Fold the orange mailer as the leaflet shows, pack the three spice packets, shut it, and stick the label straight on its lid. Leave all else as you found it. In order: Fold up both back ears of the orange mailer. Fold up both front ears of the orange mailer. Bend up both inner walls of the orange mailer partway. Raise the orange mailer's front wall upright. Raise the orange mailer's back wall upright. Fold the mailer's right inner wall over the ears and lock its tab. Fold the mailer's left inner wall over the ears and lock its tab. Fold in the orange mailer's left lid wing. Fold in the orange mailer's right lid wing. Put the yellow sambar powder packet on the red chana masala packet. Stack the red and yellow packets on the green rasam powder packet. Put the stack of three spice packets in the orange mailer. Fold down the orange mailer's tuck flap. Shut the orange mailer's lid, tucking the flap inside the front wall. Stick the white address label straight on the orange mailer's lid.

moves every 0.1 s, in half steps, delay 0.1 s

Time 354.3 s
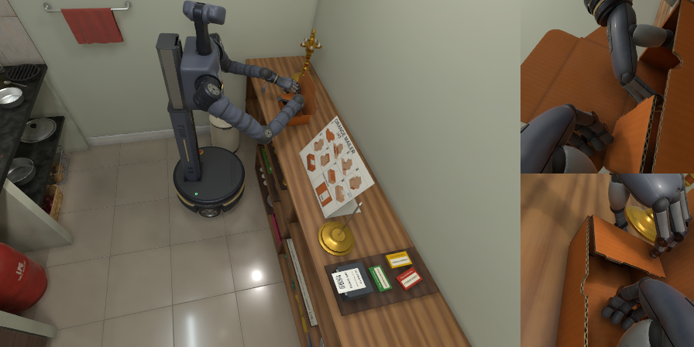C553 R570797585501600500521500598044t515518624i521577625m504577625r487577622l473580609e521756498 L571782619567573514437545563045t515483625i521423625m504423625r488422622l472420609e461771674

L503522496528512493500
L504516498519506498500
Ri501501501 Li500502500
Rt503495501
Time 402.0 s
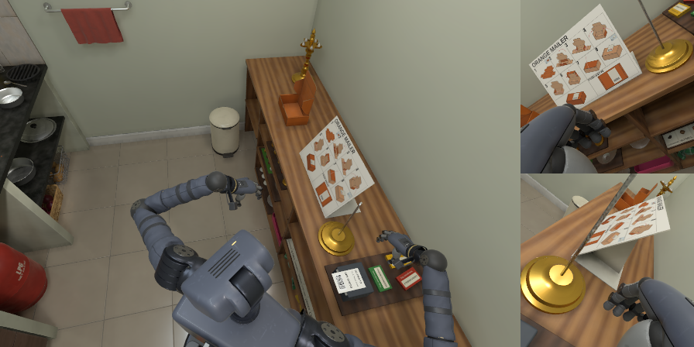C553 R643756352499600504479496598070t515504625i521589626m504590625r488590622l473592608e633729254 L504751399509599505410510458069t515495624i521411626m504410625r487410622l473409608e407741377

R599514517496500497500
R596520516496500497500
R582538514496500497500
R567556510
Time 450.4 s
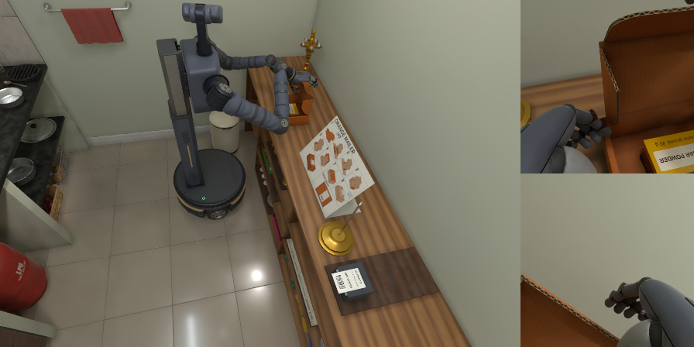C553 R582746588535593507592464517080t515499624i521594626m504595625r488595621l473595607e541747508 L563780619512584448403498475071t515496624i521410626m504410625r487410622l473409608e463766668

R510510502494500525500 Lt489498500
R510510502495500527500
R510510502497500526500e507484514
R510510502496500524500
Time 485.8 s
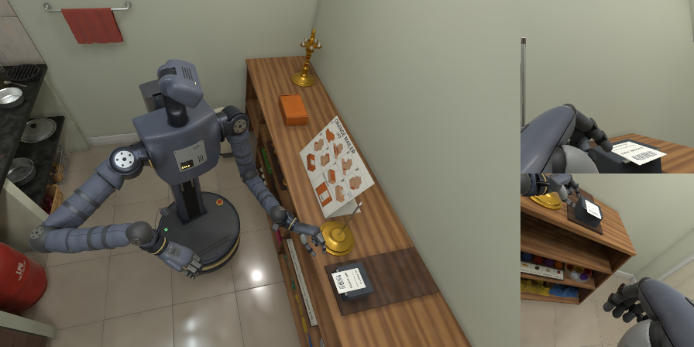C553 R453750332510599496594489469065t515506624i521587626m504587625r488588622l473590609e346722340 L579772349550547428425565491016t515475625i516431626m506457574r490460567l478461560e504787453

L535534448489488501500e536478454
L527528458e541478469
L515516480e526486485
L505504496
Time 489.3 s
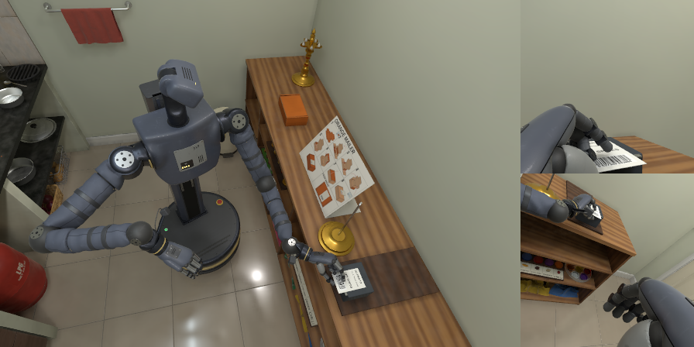C553 R453750332510599497594489469065t515506624i521587626m504587625r488588622l473590609e346722340 L593778328554544428425564484012t515472625i516434626m506457574r490460567l478461560e524772435

L498496501t500495500i500506500
L498498501t500495500i500506500
L500496500t500495500i501506500
L499496498t500495500i501507500
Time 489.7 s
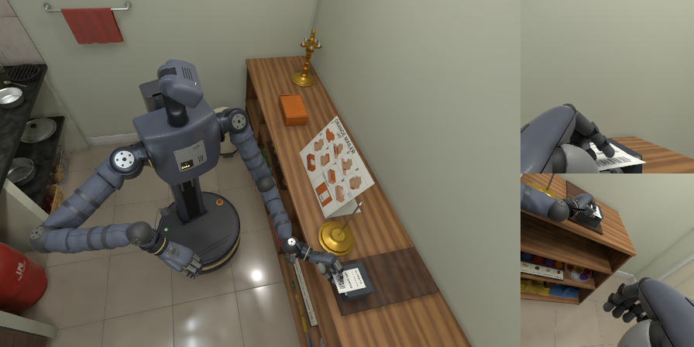C553 R453750332510599497594489469065t515506624i521587626m504587625r488588622l473590609e346722340 L593777328554544428425564484002t515466625i516441626m506457574r490460567l478461560e524772435

L497496499t500495500i501506500
L497496499t500495500i501506499
Li500503499
L500498500t501495498i501507498m500500499r500500499
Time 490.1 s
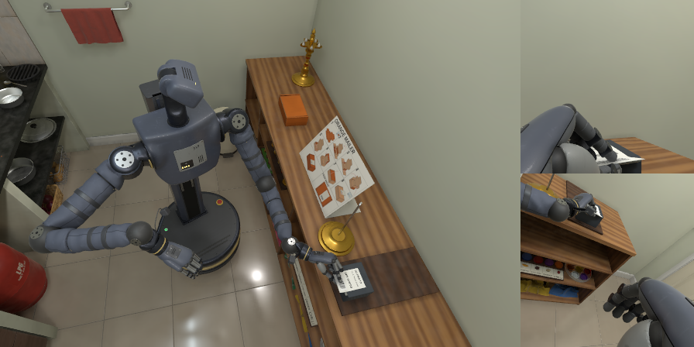C553 R453750332510599496594489469065t515506624i521587626m504587625r488588622l473590609e346722340 L593776328554544428425565484000t515461625i517446626m506457574r490460567l478461560e524772435

Lt501491496i501511496m500500497r500500497l501499498
hold
Lm500500497r500500497l501499497
Lm500500497r500500497
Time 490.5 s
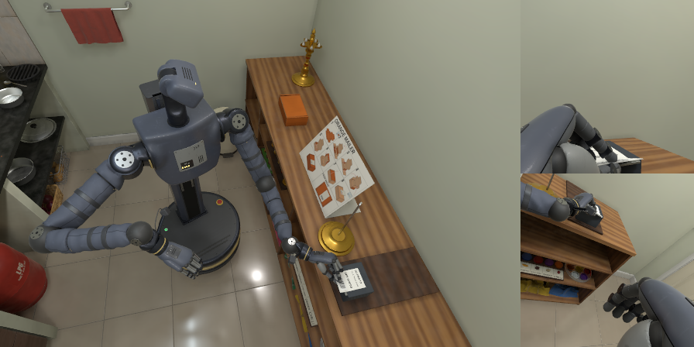C553 R453750332510599497594489469065t515506624i521587626m504587625r488588622l473590609e346722340 L593776328554544428425565484000t515461624i516448626m506457571r490460564l479460557e524772435

Lm500500497r500500497l501500498
L498498501m500500497r500500497l500500498
L501486502m500500497r500500497l500500498
L505470502m500500497l500500498
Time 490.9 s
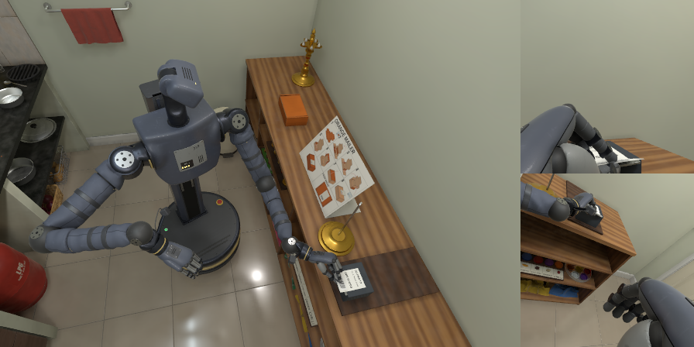C553 R453750332510599497594489469065t515506624i521587626m504587625r488588622l473590609e346722340 L593775328554544428425564484000t514460624i517448626m506457568r490460560l479460555e524772435

L511456504t502492498m500500497r500499497l500499498
L516450506t502495499i501506498l500499498e521488503
L520450504t502496499i501505498m500499499r500499499e526484503
L522452505t501497499i501504499m500499501r500499501l500500501e522484500
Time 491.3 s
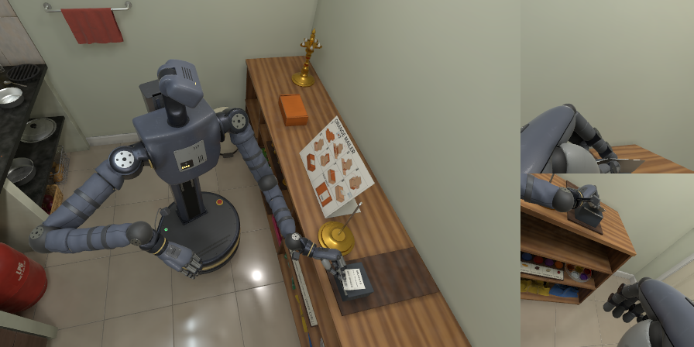C553 R453750332510599496594489469065t515506624i521587626m504587625r488588622l473590609e346722340 L596765329554544428425564484000t515460624i517448625m506456565r490459558l478459552e528770436

L525452506m500500502
L526454508r500499502
L525452506
L524452504
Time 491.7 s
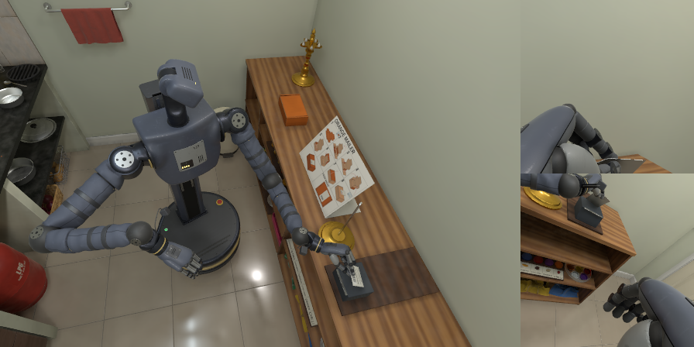C553 R453750332510599497594489469065t515506624i521587626m504587625r488588622l473590609e346722340 L601755330554544428425564484000t515460624i517448626m506456567r490458560l478459554e532767435

L522454505
L520456506
L512472506
hold
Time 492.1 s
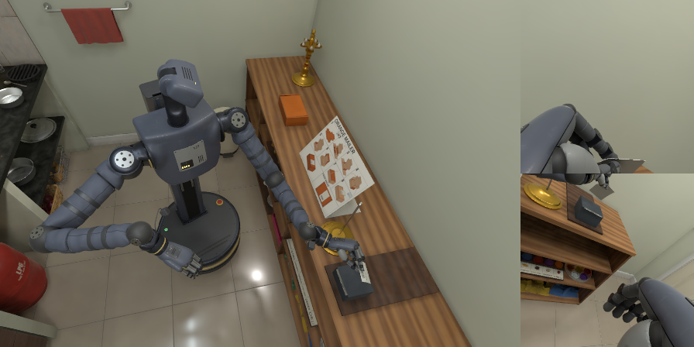C553 R453750332510599497594489469065t515506624i521587626m504587625r488588622l473590609e346722340 L605747331554544428425564484000t515460624i517448626m506456567r490458560l478459554e535764435

L500500500
hold
L496498500
L470496503497504499500
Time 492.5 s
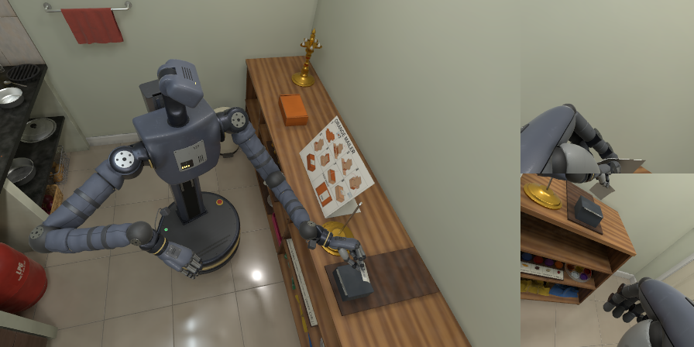C553 R453750332510599497594489469065t515506624i521587626m504587625r488588622l473590609e346722340 L605746331554544428425565484000t515460624i517448626m506456567r490458560l478459554e535764435

L443496505496510500500e492524526
L425494510496514500500e491528533
L421492511497514499500e488528535
L418492510497514499500e484526532
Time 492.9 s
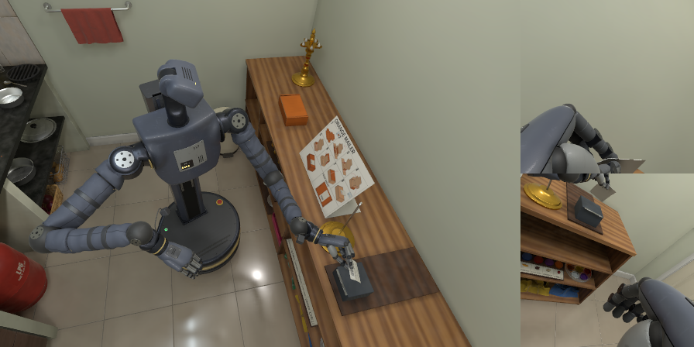C553 R453750332510599497594489469065t515506624i521587626m504587625r488588622l473590609e346722340 L590745333547542423424564488000t515460624i517448626m506456567r490458560l478459554e532770441

L416494509496516500500
L414494510495516498500t501495498i500506498
L416492509495516498500t501494498r500500499
L416492509495516498500t501493498i501507497m500499499r499500498l500500499
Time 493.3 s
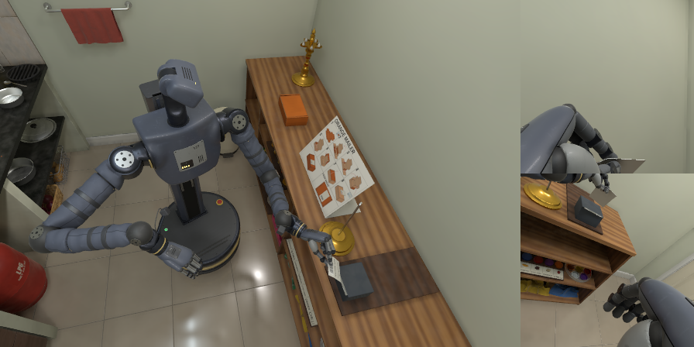C553 R453750332510599497594489469065t515506624i521587626m504587625r488588622l473590609e346722340 L572743335539539416424565495000t515460624i517449626m506456567r490458560l478459554e528775447

L416494509497516499500t501494498i501506498m500499498e486516522
L416494509497516499500t501496499i500503499m500500499e488514521
L416492509496516500500i501504499r500500501l501500500e485514519
L414492510495516498500t501497499m500501502l501500501e481516516
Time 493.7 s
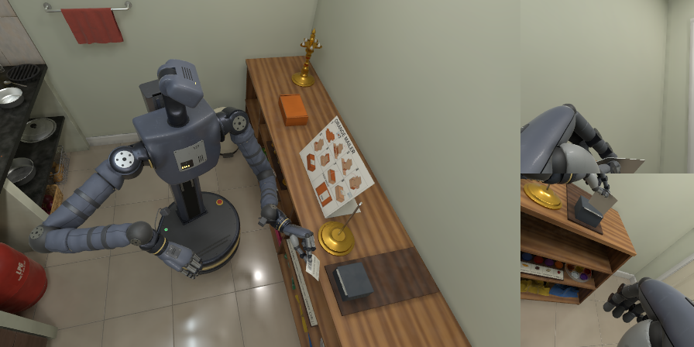C553 R453750332510599497594489469065t515506624i521587626m504587625r488588622l473590609e346722340 L553742337529536411424565502000t515460624i516448626m506456565r490458558l478459553e524779451

L414492510495516498500m500500502e480516514
L416492509496516500500r500500501l500500501e478514510
L415494508497516499500e478512509
L415494508496516497500e478512509
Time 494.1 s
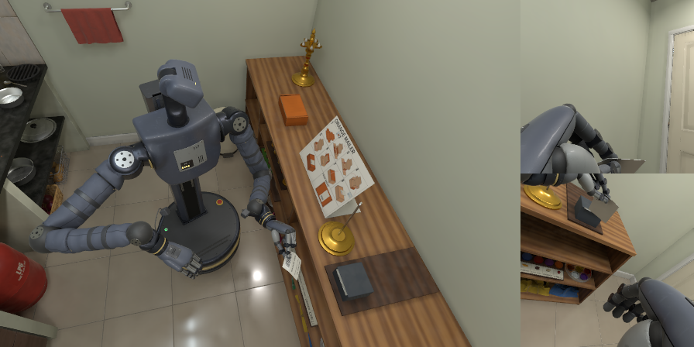C553 R453750332510599496594489469065t515506624i521587626m504587625r488588622l473590609e346722340 L534740339519533408425566509000t516460624i517449626m506456567r490458560l478459554e519782454

L416492509495516498500e477512507
L416492509496516500500e476512505
L416494509496516500500e473510504
L416492509496516500500e475510503
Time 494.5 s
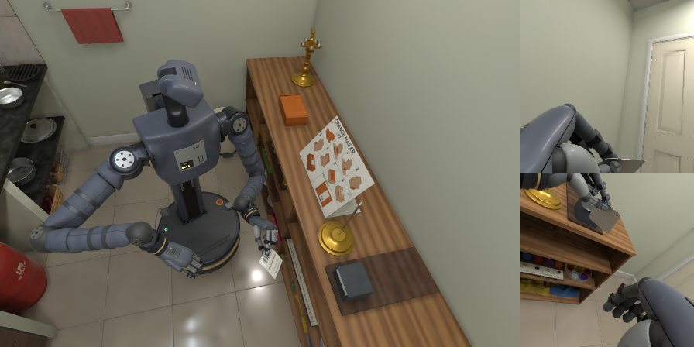C553 R453750332510599497594489469065t515506624i521587626m504587625r488588622l473590609e346722340 L515739340508530405427567515000t516460624i517449626m506456567r490458560l478459554e514785455

L416492509496516500500e490504498
L416492509496516497500e504498494
L418492509496516497500e497500493
L422494509496514500500e482504495
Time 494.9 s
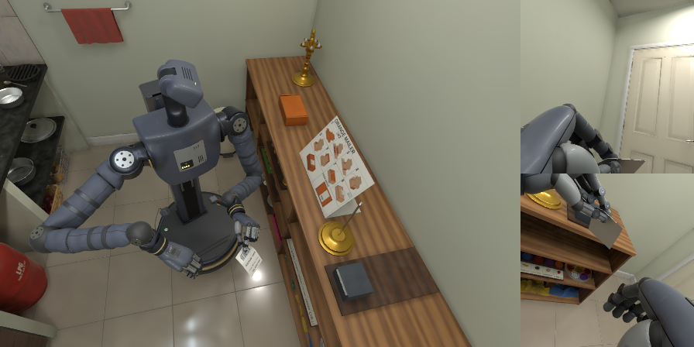C553 R453750332510599497594489469065t515506624i521587626m504587625r488588622l473590609e346722340 L496737342497527404430568521000t516460624i517449626m506456567r490458560l478459554e512785454

L430494507496514500500
L457496503
L485500501
hold
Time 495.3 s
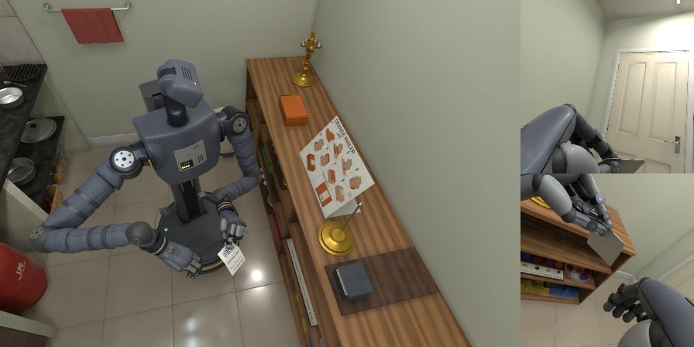C553 R453750332510599496594489469065t515506624i521587626m504587625r488588622l473590609e346722340 L486736343492525404432569524000t516460624i517449626m506456567r490458560l478459554e508786453

L503500501
hold
hold
R500498500e502506499 Le504506494
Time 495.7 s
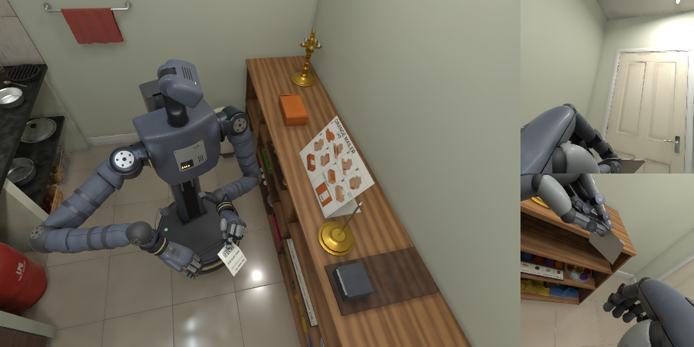C553 R453750332510599497594489469065t515506624i521587626m504587625r488588622l473590609e346722340 L486736344491525404432569524000t516460624i517449626m506456567r490458560l478459554e509786454

Re503510496 Le504510489
Re505514496 L500498500e504516485
Re505516496 Le502518481
Re506520495 Le501520479
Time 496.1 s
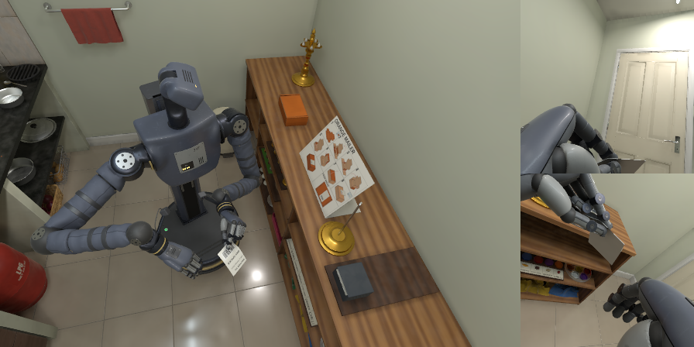C553 R453750332510599497594489469065t515506624i521587626m504587625r488588622l473590609e347725339 L486736344491525404432569524000t516460624i517449626m506456567r490458560l478459554e509789451

Re508524494 Le502522477
Re508526494 Le502526472
Re510528493 Le503528470
R500498500e512528492 L500498500e504528467
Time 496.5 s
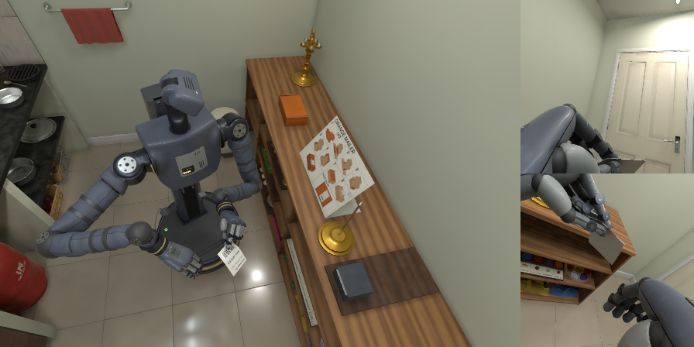C553 R453750332510599496594489469065t515506624i521587626m504587625r488588622l473590609e348730338 L486736344491525404432569524000t516460624i517449626m506456567r490458560l478459554e510795445

Re512528492 Le503528465
Re514530491 Le501528464
Re515530490 Le501526464
Re515530490 Le501524464
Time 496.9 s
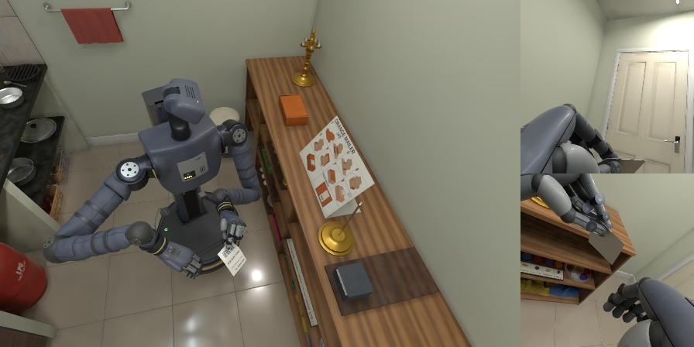C553 R453750332510599497594489469065t515506624i521587626m504587625r488588622l473590609e351737336 L487736344491525404432569524000t516460624i517449626m506456567r490458560l478459554e510801438

Re514528491 Le501522464
Re515526490 Le499522465
Re515526490 Le499520465
Re515526490 L500500500e499520465
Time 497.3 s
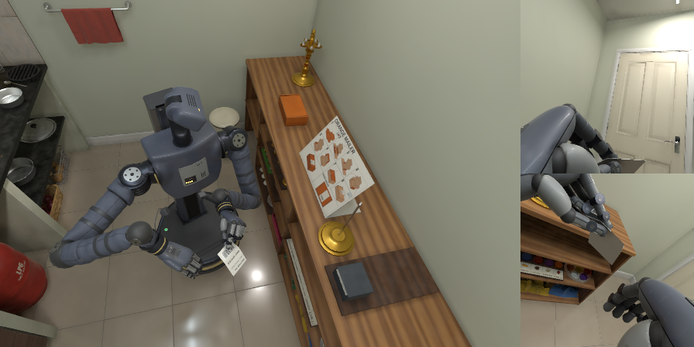C553 R453750332510599497594489469065t515506624i521587626m504587625r488588622l473590609e354743334 L487736343491525404432569524000t516460624i517449626m506456567r490458560l478459554e510805430

R500500500e516526492 Le499518465
Re514524493 Le500516467
R500500500e513518494 Le499512474
Re511514495 Le499510480
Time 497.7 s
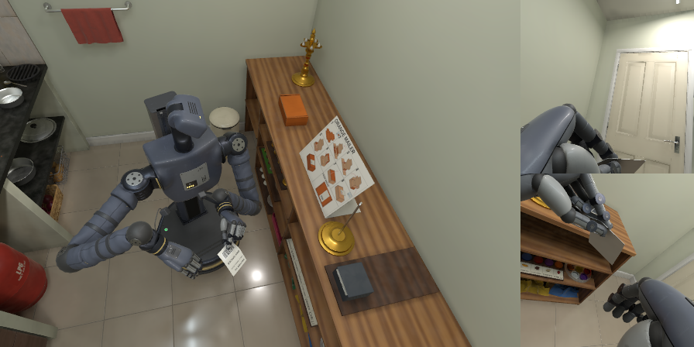C553 R453750332510599497594489469065t515506624i521587626m504587625r488588622l473590609e357748333 L486736343491525404432569524000t516460624i517449626m506456567r490458560l478459554e510809423

R500502500e507510497 Le500508487
R500502500e505508497 L500502500
hold
hold
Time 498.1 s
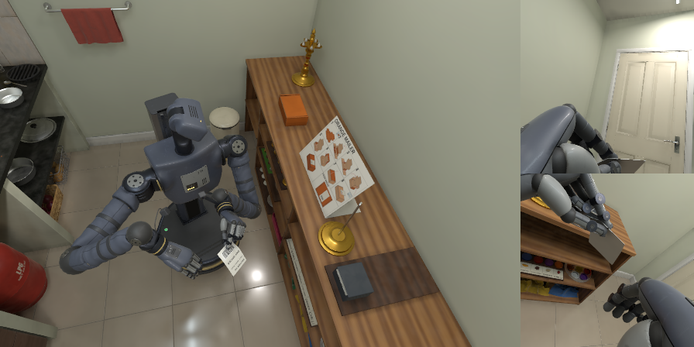C553 R453750332510599497594489469065t515506624i521587626m504587625r488588622l473590609e359749332 L486736343491525404432569524000t516460624i517449626m506456567r490458560l478459554e510810421

hold
hold
hold
B496500501
B490500502
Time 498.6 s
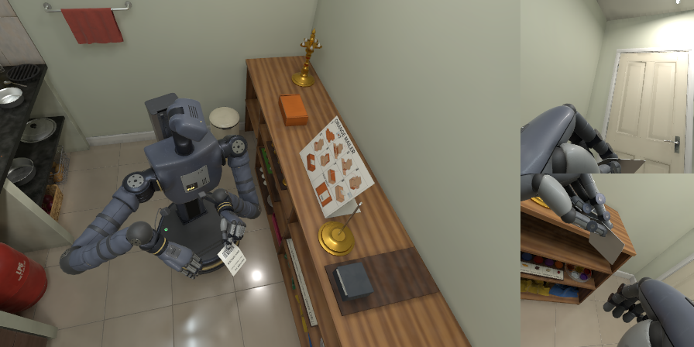C553 R453750332510599497594489469065t515506624i521587626m504587625r488588622l473590609e358749333 L486736343491525404432569524000t516460624i517449626m506456567r490458560l478459554e509810421

B484500504
B478500505
B471500507
B465500508
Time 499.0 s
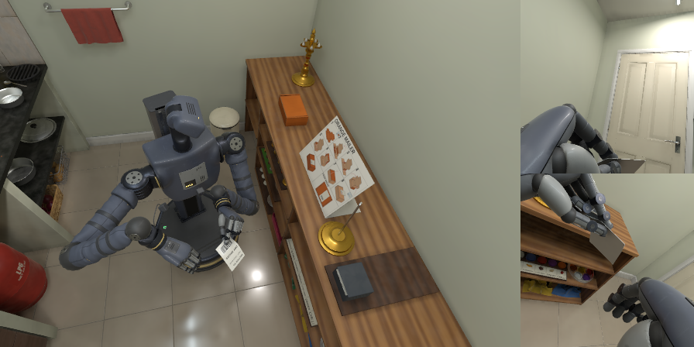C553 R449751340510599497595489470065t515506624i521587626m504587625r488588622l473590609e355749339 L483736352493525404431569523000t516460624i517449626m506456567r490458560l478459554e505810430

B459500509
B454500510
B449499512
B445499513
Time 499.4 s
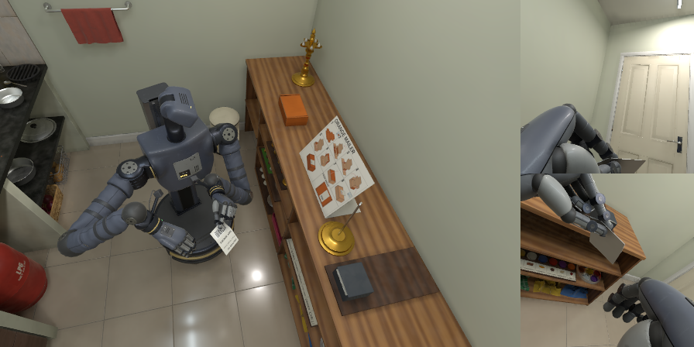C553 R442750355510599497596489472065t515506624i521587626m504587625r488588622l473590609e347749353 L476736367495525403431569522000t516460624i517449626m506456567r490458560l478459554e494810448

B441499513
B437499513
B434499514
B431499514
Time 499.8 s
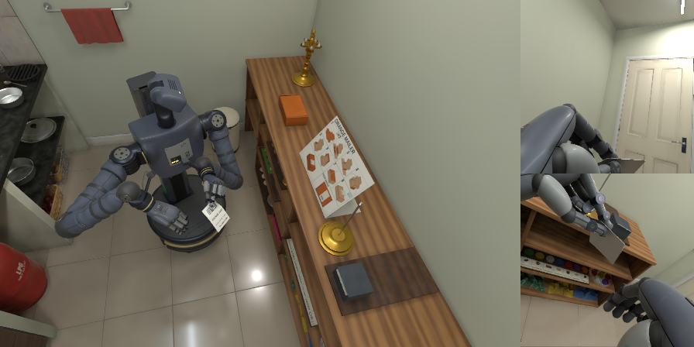C553 R432750377510599498597489477065t515506624i521587626m504587625r488588622l473590609e336749372 L465736391499525403430569519000t516460624i517449626m506456567r490458560l478459554e479810473

B429499515
B428499516
B427499516
B426499516
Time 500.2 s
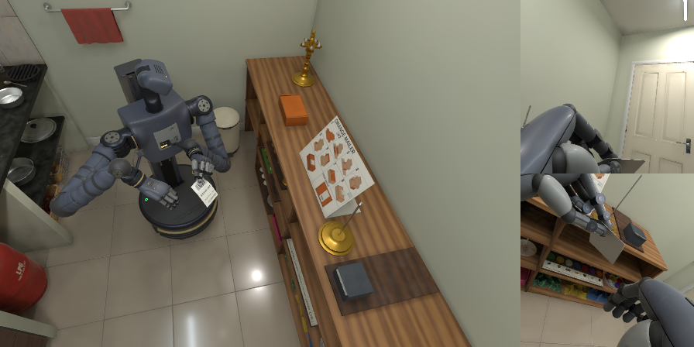C553 R416750406511599498598489482065t515506624i521587626m504587625r488588622l473590609e322749393 L448736421504525403429569515000t516460624i517449626m506456567r490458560l478459554e460810501

B426499516
B428499516
B429499516
B431499515
